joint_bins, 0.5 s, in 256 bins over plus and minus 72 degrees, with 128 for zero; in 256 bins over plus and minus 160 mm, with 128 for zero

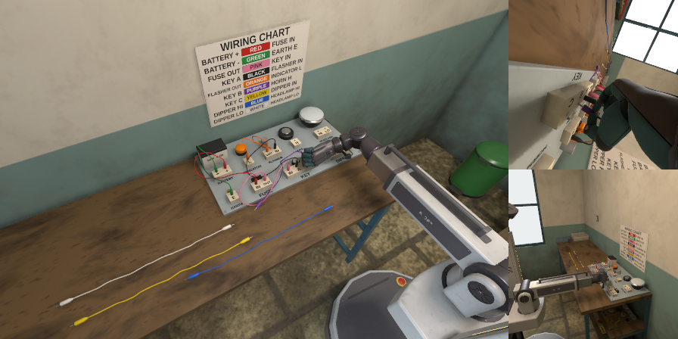R joints -2 91 81 68 -73 -158, 693 210 70, 75 50 -42, -57 82 -4, 0, tips 18 38 104, 19 57 103, 7 33 77, -8 30 70, -17 31 62. Torso joints 463. Base. Camera 90 646 841, 61 -23 -76, -38 -92 -3

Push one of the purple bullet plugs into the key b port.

129 126 119 134 129 122 0 128 128 128 128 128 128 128 128 128 128 128 127 127 128 128 128 128 128 128
